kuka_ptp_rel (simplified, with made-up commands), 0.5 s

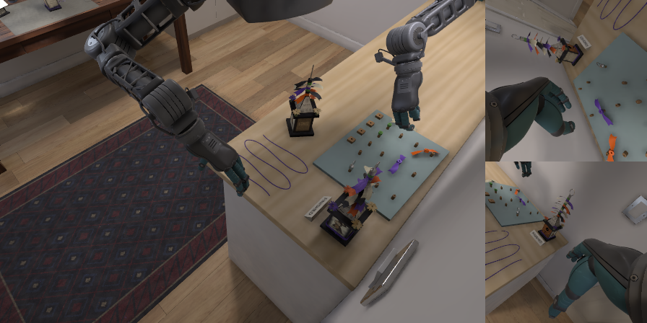R joints -24 56 23 122 76 -68 -26, 412 -385 1016, 1 0 -100, 78 63 0, 96, tips 15 -12 123, 21 106 124, 4 106 125, -13 107 122. L joints 75 57 -99 132 29 -69 21, 455 179 1004, 35 48 -81, -59 78 21, 27, tips 15 -25 124, 24 -67 125, 6 -68 125, -10 -40 66. Torso joints 450. Base. Camera 815 -533 1612, -55 28 -79, 43 90 1

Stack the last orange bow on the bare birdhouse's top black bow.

R: PTP_REL {A1 0.00, A2 -0.10, A3 -0.31, A4 -0.23, A5 -0.17, A6 0.29, A7 -0.23}
L: PTP_REL {A1 -20.67, A2 15.02, A3 2.38, A4 -11.21, A5 -50.44, A6 28.52, A7 51.58}
L: GRIP(27.8)
SET_torso({t1 2.8})
